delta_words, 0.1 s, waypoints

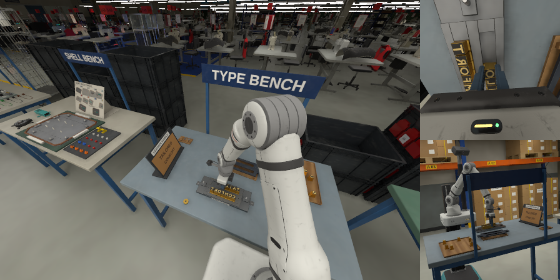R 75 709 416, 0 100 0, 37 0 93, 19. Base. Head 23 42. Camera 753, 0 67 74, 100 0 0

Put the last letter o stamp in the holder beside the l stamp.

R right 1 down 1 away 1 close 19 B500500500
